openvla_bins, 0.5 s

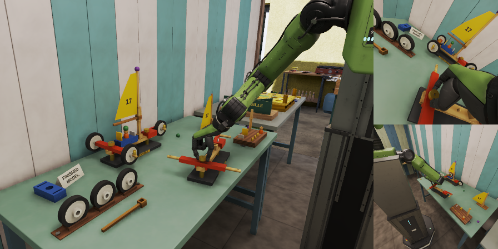R 58 122 915, -1 95 30, -85 -17 49, 11, tips 12 28 125, 19 62 126, 7 45 69, -10 42 62. Base. Camera 493, 3 -95 -31

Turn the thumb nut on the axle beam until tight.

128 128 128 128 128 128 46 123 108 132 125 146 133 128 128 128 128 128 128 128 128 128
